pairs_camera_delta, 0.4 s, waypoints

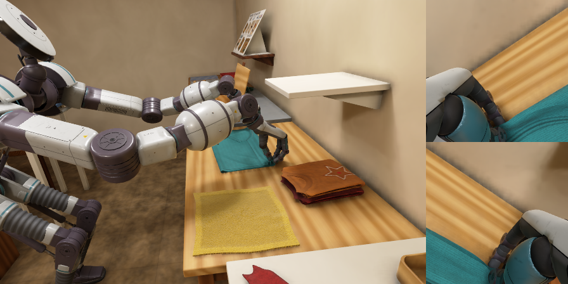R 234 62 988, 8 91 40, 99 -10 4, 0, tips 23 53 151, 31 70 154, 6 68 153. L 203 -86 1329, 8 92 39, -99 10 -4, 0, tips 24 -51 151, 30 -71 154, 6 -68 153. Base. Camera 493, -7 -91 -40

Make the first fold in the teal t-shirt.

R: position x=+3 y=+0 z=+0 rotation rx=+0.0 ry=+0.1 rz=+0.0 thumb thumb_x=+0 thumb_y=+12 thumb_z=-4 index index_x=-1 index_y=-11 index_z=-4 middle middle_x=+0 middle_y=-2 middle_z=-1 | L: position x=+3 y=+0 z=+0 rotation rx=+0.0 ry=+0.0 rz=-0.1 thumb thumb_x=+0 thumb_y=-13 thumb_z=-5 index index_x=-1 index_y=+11 index_z=-4 middle middle_x=+1 middle_y=+2 middle_z=-1 | base forward=+0 left=+0 turn_left=+0.0
